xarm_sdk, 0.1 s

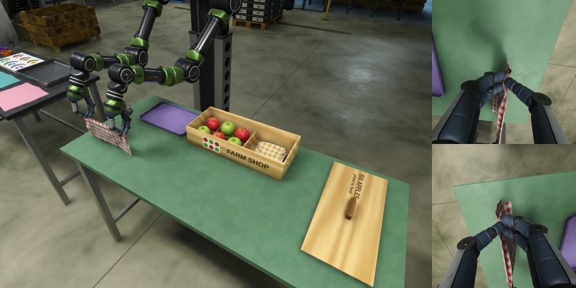R 745 -124 136, -2 0 -100, -100 3 2, 0, tips 0 -7 145, 12 5 147, -12 4 147. L 744 108 137, -2 0 -100, 100 3 -2, 0, tips 0 9 146, 12 -6 147, -12 -6 147. Base. Camera 1263 894 772, -65 -41 -64, -53 85 0
right.set_servo_cartesian([744.5, -124.0, 135.6, 178.6, 0.2, -91.6])
right.set_gripper_position(0)
right.move_thumb(0.0, -6.7, 144.6)
right.move_index(11.5, 5.4, 146.7)
right.move_middle(-11.5, 3.7, 146.6)
left.set_servo_cartesian([744.4, 107.7, 137.3, -178.7, 0.1, 91.6])
left.set_gripper_position(0)
left.move_thumb(0.0, 9.0, 145.7)
left.move_index(11.5, -5.8, 147.4)
left.move_middle(-11.5, -6.4, 147.4)
base.move(0.0, 0.0, 0.0)

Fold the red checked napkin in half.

right.set_servo_cartesian([762.3, -124.2, 154.6, 179.0, -0.2, -91.6])
right.set_gripper_position(2)
right.move_thumb(0.0, 16.9, 130.6)
right.move_index(11.5, -13.6, 136.7)
right.move_middle(-11.5, -15.9, 135.6)
left.set_servo_cartesian([763.1, 107.9, 155.8, -178.9, 0.0, 91.6])
left.move_thumb(0.0, -16.0, 131.3)
left.move_index(11.5, 15.7, 135.9)
left.move_middle(-11.5, 14.5, 136.0)
